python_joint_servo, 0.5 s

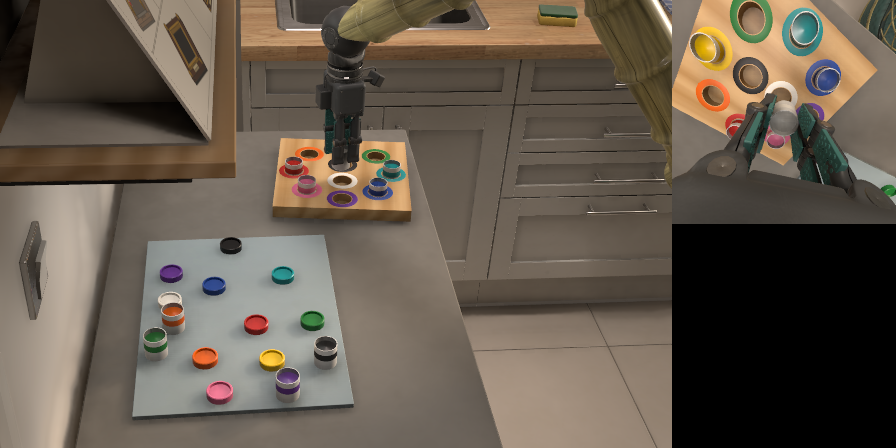R joints 149 12 -51 98 21 -56 -62, 555 -717 962, 0 0 -100, 0 100 0, 31. Torso joints 468. Camera 1083 715 1833, -28 -78 -56, -95 32 3
arm.servo_j([2.601, 0.203, -0.894, 1.702, 0.361, -0.972, -1.081])
arm.gripper.move(0.031)
torso.move(0.468)

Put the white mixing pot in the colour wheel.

arm.servo_j([2.601, 0.219, -0.899, 1.708, 0.354, -0.955, -1.091])
arm.gripper.move(0.000)
